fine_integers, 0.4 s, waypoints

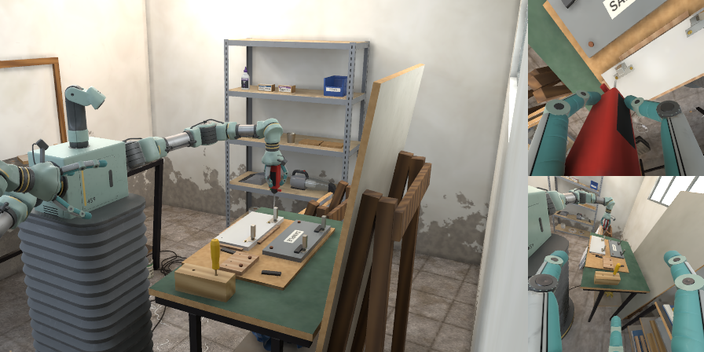R 374 -299 463, 19 94 -29, 95 -25 -17, 142, tips 0 -82 147, 71 41 147, -71 41 147. L 423 680 201, 3 4 -100, -1 -100 -4, 39, tips 0 22 145, 28 -17 146, -23 -14 145. Base. Camera 1343 -1160 859, -44 85 -29, 88 47 1
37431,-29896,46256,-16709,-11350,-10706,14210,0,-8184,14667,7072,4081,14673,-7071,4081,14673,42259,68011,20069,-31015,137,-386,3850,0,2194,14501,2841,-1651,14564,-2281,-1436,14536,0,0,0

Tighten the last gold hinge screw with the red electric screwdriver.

37432,-29900,46253,-16709,-11356,-10711,14210,0,-8180,14669,7068,4079,14675,-7068,4079,14675,42340,67814,18366,-31007,141,-394,2345,100,1095,14001,-1010,-406,12377,1144,-446,12717,1,3,4
